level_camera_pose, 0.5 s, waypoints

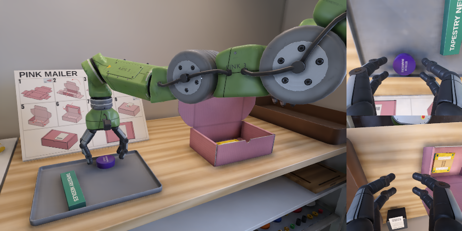R 435 185 824, -14 99 0, -90 -13 -41, 36, tips 18 -27 147, 18 26 146, -18 26 147, -18 -27 146. L -197 317 602, 0 100 0, -91 0 -41, 74, tips 18 45 146, 18 -45 146, -18 -45 146, -18 45 147. Base. Camera 353, 1 29 96, 100 -3 0
R609546456486599500410487459036t500500500i500500500m500500500r500500500 L451579400500600500409500459074t500500500i500500500m500500500r500500500 B500500500

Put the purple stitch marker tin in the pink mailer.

R609546456485599500410487459036m500499500 L451584400500600500409500459074
